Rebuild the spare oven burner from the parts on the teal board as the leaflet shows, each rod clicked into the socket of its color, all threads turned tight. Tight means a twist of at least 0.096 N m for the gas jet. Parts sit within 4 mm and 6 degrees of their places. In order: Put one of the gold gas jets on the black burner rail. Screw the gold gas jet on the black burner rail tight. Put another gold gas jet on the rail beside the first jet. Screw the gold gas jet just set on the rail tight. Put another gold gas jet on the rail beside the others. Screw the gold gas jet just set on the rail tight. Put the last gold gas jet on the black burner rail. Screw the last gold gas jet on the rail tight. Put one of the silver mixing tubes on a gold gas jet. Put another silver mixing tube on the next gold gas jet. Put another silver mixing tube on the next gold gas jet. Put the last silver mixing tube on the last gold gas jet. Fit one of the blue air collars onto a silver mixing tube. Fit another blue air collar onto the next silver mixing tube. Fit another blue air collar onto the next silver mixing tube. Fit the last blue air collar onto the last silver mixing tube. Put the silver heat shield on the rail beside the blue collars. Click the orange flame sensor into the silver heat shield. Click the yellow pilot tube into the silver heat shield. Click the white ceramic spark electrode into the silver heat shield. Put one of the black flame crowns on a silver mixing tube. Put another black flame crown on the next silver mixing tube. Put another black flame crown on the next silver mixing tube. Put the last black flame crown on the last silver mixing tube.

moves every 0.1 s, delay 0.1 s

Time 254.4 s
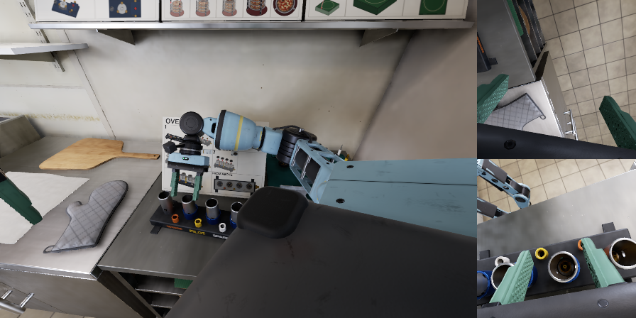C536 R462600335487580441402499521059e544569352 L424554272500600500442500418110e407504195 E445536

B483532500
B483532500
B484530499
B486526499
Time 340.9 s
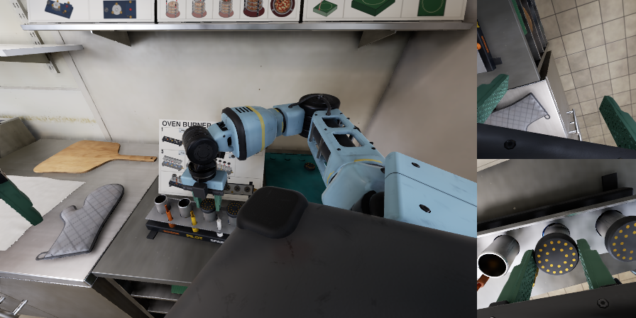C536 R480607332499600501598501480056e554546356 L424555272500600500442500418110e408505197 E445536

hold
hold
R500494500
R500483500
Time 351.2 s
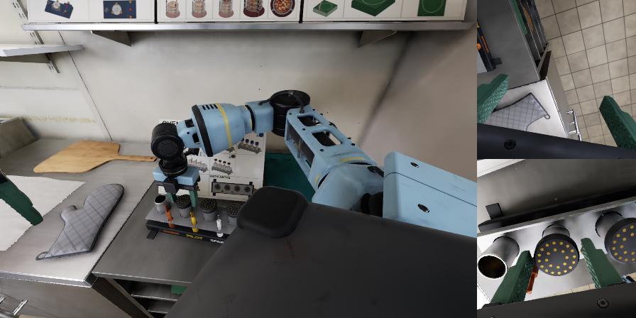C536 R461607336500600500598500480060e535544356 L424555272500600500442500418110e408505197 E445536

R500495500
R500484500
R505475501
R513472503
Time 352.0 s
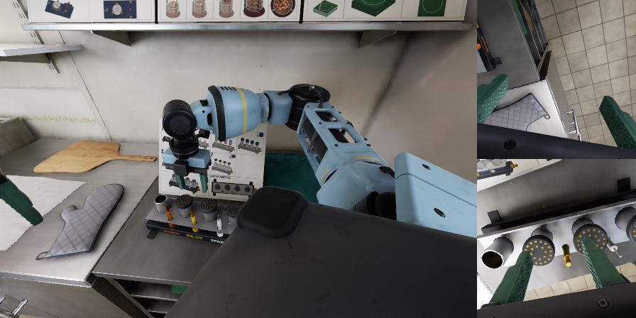C536 R476593340499600501598501480060e555540355 L424555272500600501442500418110e408505197 E445536

R559501517500501500500
R559504519
R558504520
R558504521500501499500
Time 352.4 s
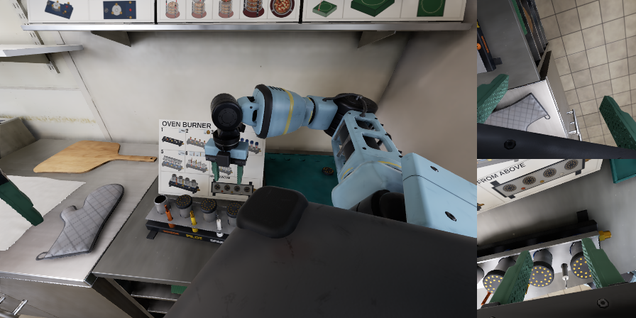C536 R501593348499600501598501479060e582548348 L423555272500600501442500418110e407505197 E445536

R557505521500501499503
R557505522e545519469
R556505524e539519469
R556505524500501499500e534519468
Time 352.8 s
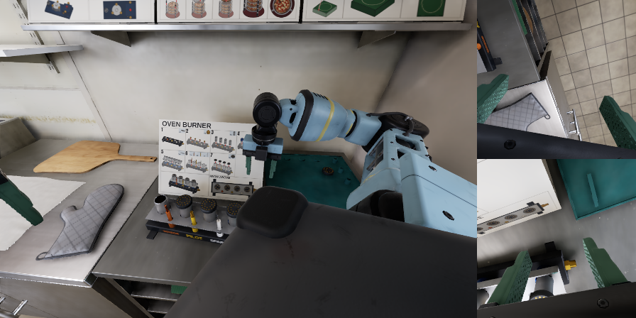C536 R527595357499600500598501478063e602555334 L424555272500600500442500418110e408505197 E445536

R556504525
R556506526500501499500e525503471
R555505527
R555505529501501500500e515492480
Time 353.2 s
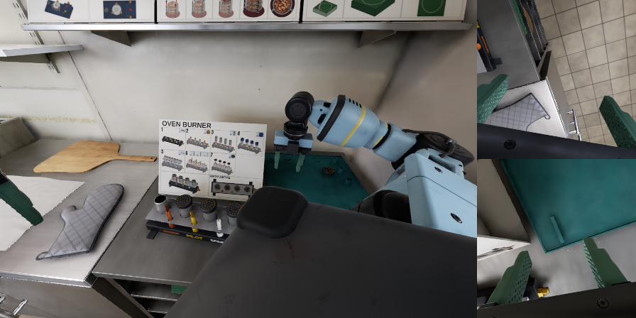C536 R551598369499600500597501477063e612559322 L423555272500600501442500418110e407505197 E445536

R554507529
R553508530501501499500
R552511531
R551514531500501500500e500500500
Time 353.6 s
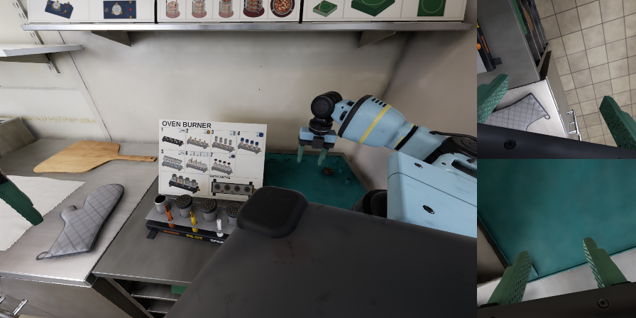C536 R575601381499600500597501475063e616556317 L423555272500600501442500418110e408505197 E445536

R550518531e497502504
R546522531501501499500e494501509
R540527528e492502511
R532530523
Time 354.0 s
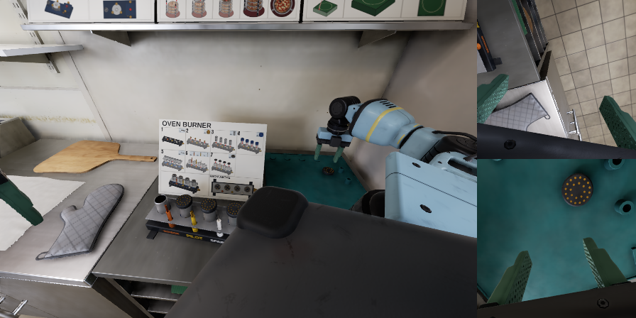C536 R596610394499600500597501474063e614557320 L424555272500600501442500418110e408505197 E445536

R523531517
R514529512
R507525507
R502518503
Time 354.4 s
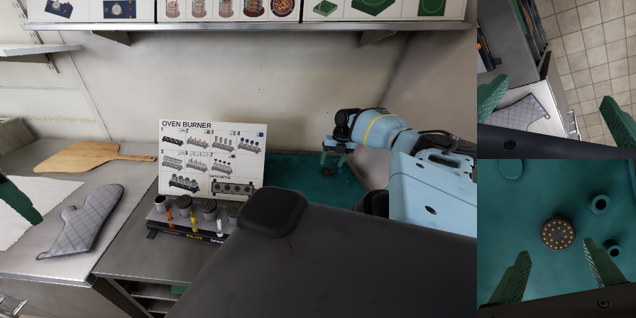C536 R606623400499600500597501474063e611558324 L424555272500600501442500418110e408505197 E445536

R500511501
R499505501
hold
hold
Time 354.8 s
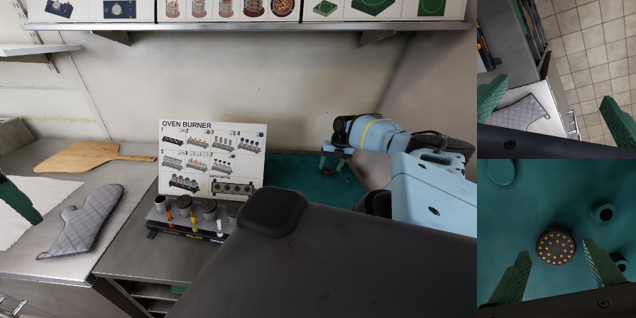C536 R606627401499600500597501474063e610558325 L424555272500600501442500418110e408505197 E445536

hold
R500503500
R500506500
R500508500
R500510500
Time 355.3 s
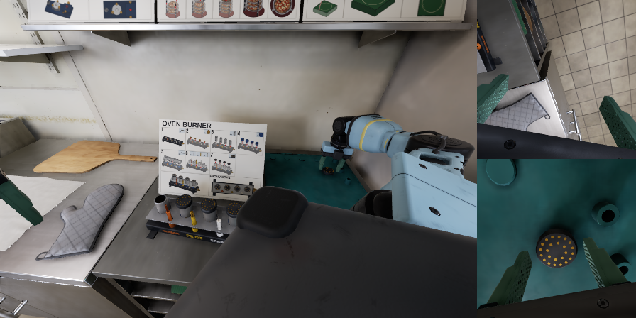C536 R606629401499600500597501474063e610559325 L424555272500600500442500418110e408505197 E445536

R500508500
R500504500
hold
hold
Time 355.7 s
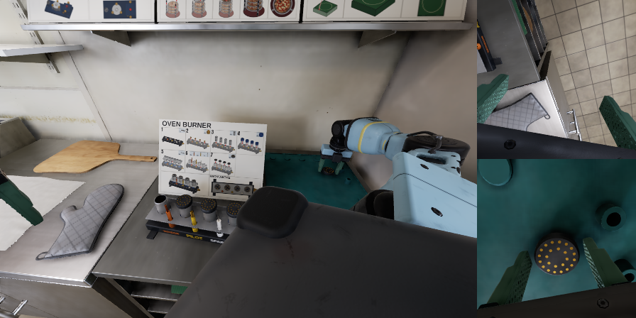C536 R606631401499600500597501474063e609559326 L424555272500600500442500418110e408505197 E445536

R500500500500500500460
R500501500500500500460
R500501500500500500460
R500500500500500500460
R500500500500500500490
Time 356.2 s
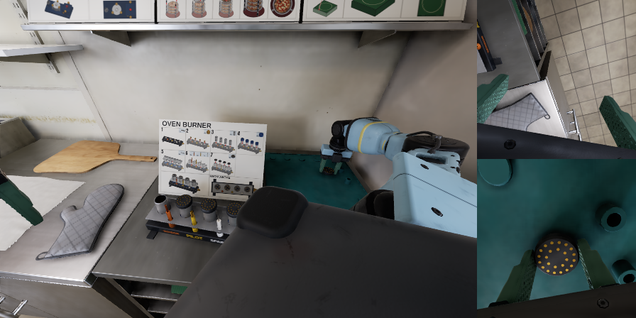C536 R606632401499600500597501474049e609559326 L424555272500600500442500418110e408505197 E445536

R500500500500500500490
R500500500500500500490
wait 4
R499489500
R497477498
R492467493e509497488
R484461487e511497485
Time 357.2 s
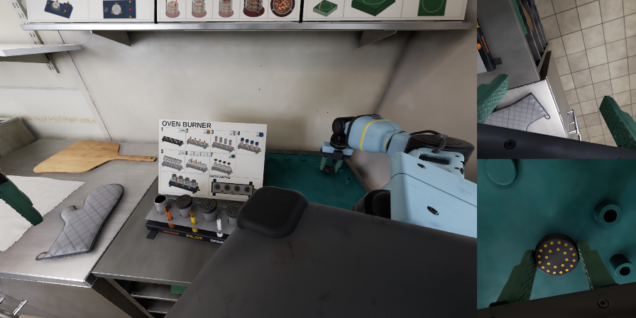C536 R605625400500600501597501474049e612558323 L424555272500600500442500418110e408505197 E445536

R473461480e512496483
R464465473e511499483
R457470470499499501500
R452476469
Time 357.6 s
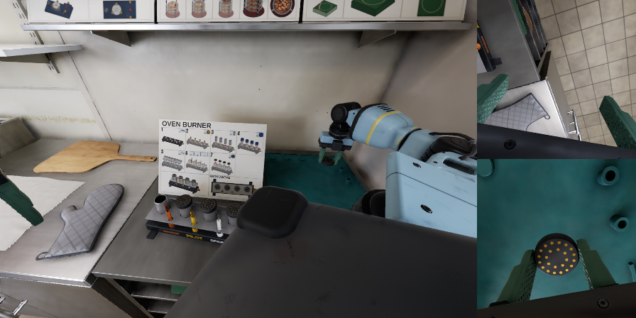C536 R592609391500600502597500474049e616557316 L424555272500600500442500418110e408505197 E445536

R448481469
R447486470e499501502
R445489471499499501500e495502508
R444491472e491499514
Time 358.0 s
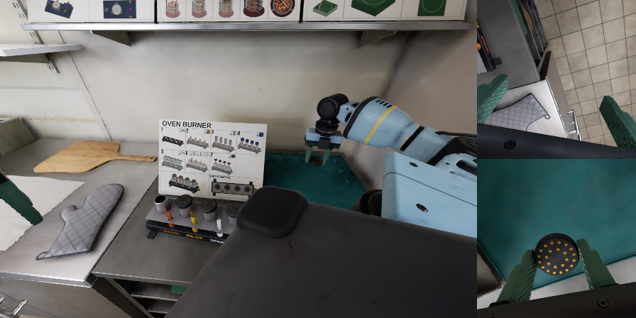C536 R570601378500600501597501475049e616556317 L424555272500600500442500418110e408505197 E445536

R443494473499499500500e488497519
R442494475e484496524
R442495476e478495529
R441496478499499501500e474494531
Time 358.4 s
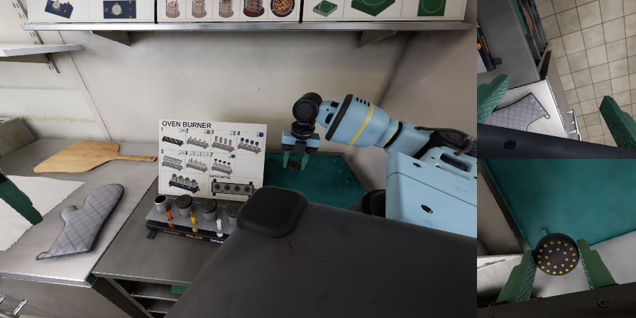C536 R546598367500600501597500476049e609555327 L423555272500600500442500418110e407505197 E445536

R441496479e467492534
R441496480500499500500e461491535
R440495482
R440496482
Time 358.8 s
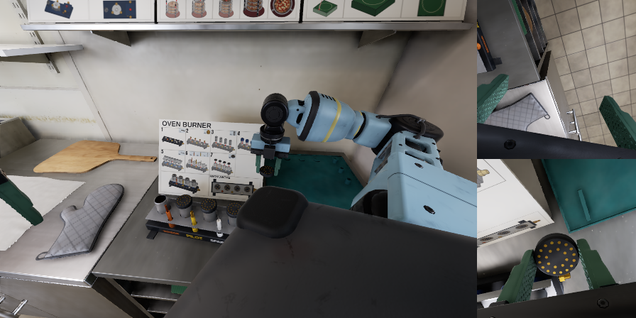C536 R520596358500600501597500477049e592551342 L423555272500600501442500418110e407505197 E445536

R441495484499499501500
R441495485
R440495485500499500500
R440495486e440490516
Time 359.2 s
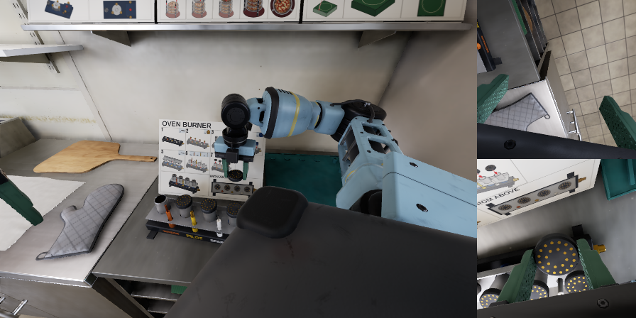C536 R494594351500600500598500478049e567547354 L423555272500600500442500418110e408505197 E445536

R440496487e440489510
R440496488500499501500e442492505
R440498488e441493500
R443502488
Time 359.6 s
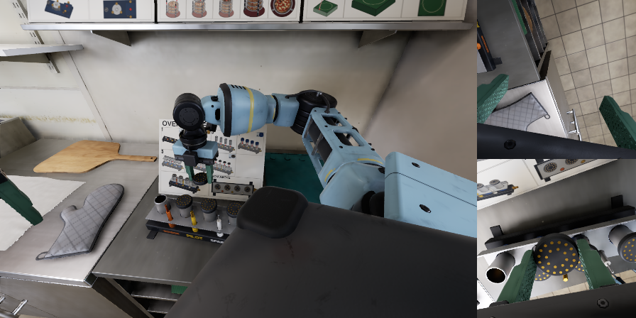C536 R468592345500600500598500479049e540543356 L424555272500600501442500418110e408505197 E445536

R448506490
R455510492
R466515494
R478519497
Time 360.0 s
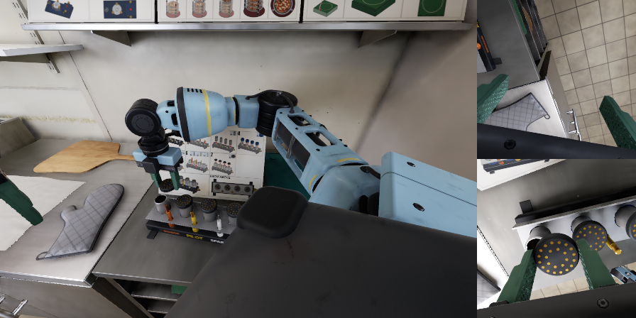C536 R446596341500600500598500480049e521544353 L424555272500600500442500418110e408505197 E445536

R489518499
R496514500
R500507500
hold
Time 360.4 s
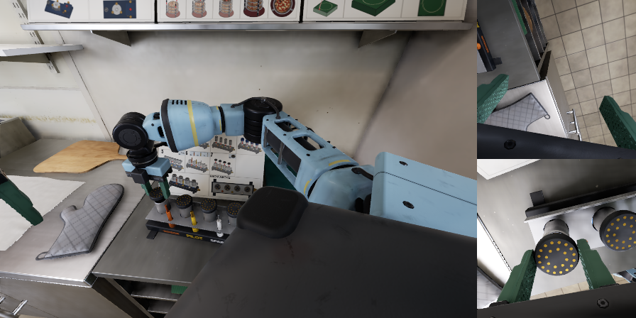C536 R441603340499600500598501480049e518547352 L424555272500600500442500418110e408505197 E445536

hold
R500500501500499500500
hold
hold
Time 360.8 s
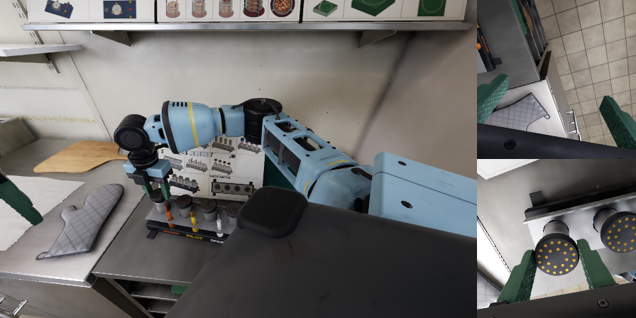C536 R441603340499600500598501480049e518547352 L424555272500600500442500418110e408505197 E445536

hold
R500500500
R500501500
R500503500
R500505500
R500505500
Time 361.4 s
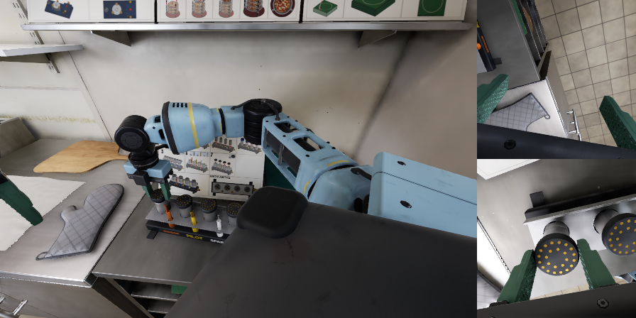C536 R441604340499600500598501480049e518548352 L424555272500600500442500418110e408505197 E445536

R500505500
R500505500e500499500
R500504500
R500501499
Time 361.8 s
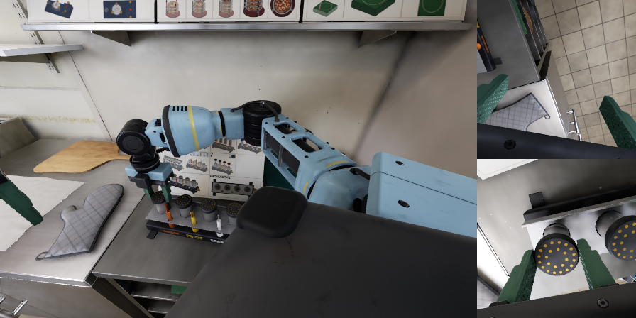C536 R441606340499600500598501480049e518548352 L424555272500600500442500418110e408505197 E445536

hold
hold
hold
R500501500500500500511
hold
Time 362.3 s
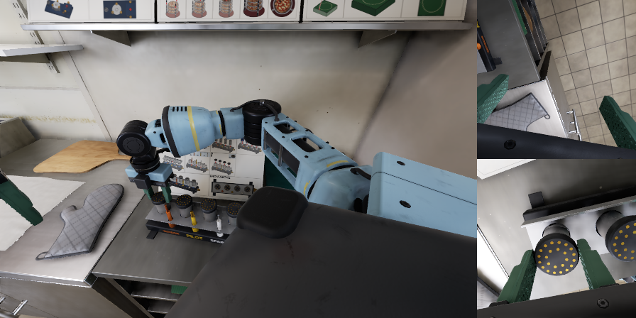C536 R441607340499600500598501481049e518548352 L424555272500600500442500418110e408505197 E445536

hold
hold
R500494500
R500485500
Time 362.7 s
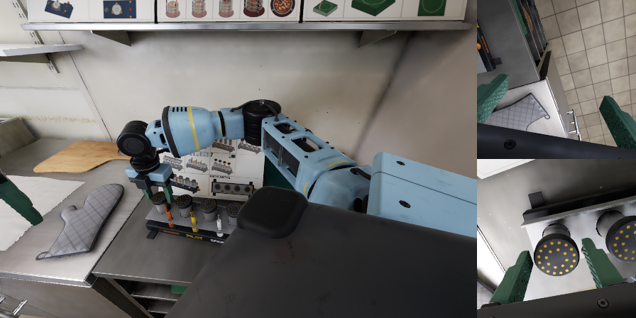C536 R441607340499600500598501481060e518548352 L424555272500600500442500418110e408505197 E445536

R500473501
R501464501
R503456501500500500540e503479499
R506449502500500500540e503474498
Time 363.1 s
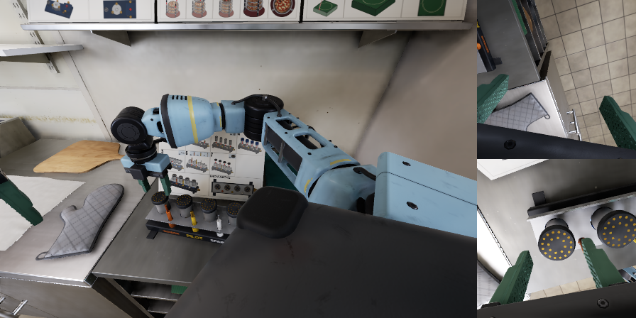C536 R442594340499600501598501481060e518541352 L424555272500600500442500418110e408505197 E445536

R509449503500500500540
R513455504500500500532
R516464505
R518472506
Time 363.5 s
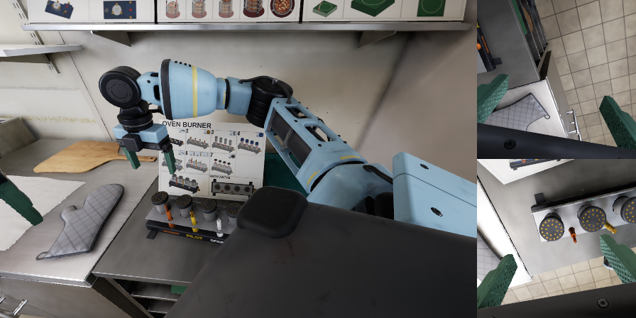C536 R447573342499600501598501481110e523533352 L423555272500600500442500418110e408505197 E445536

R517483506
R513493504
R508499502
R503501501
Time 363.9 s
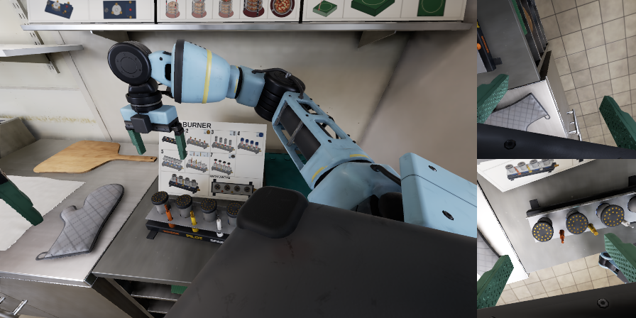C536 R453567344499600501598501481110e527532353 L424555272500600500442500418110e407505197 E445536

hold
hold
hold
hold
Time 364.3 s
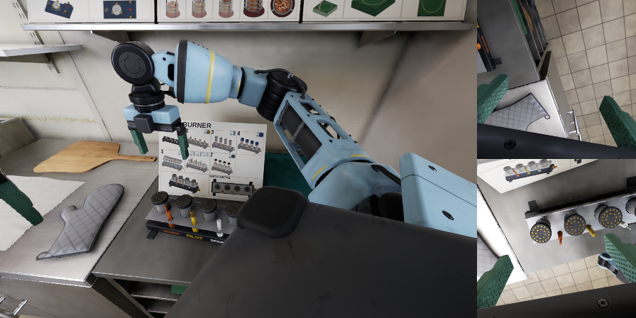C536 R454567344499600501598501481110e528532353 L424555272500600500442500418110e408505197 E445536

hold
hold
hold
hold
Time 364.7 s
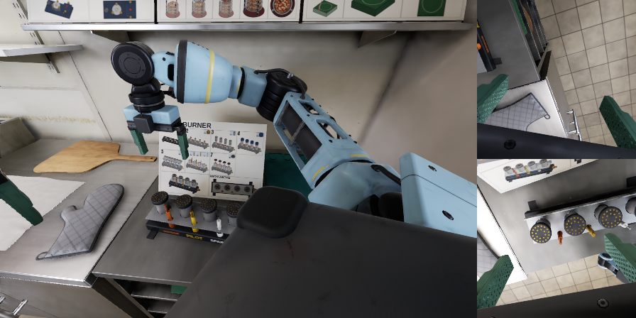C536 R453567344499600501598501481110e528532353 L424555272500600500442500418110e408505197 E445536

done
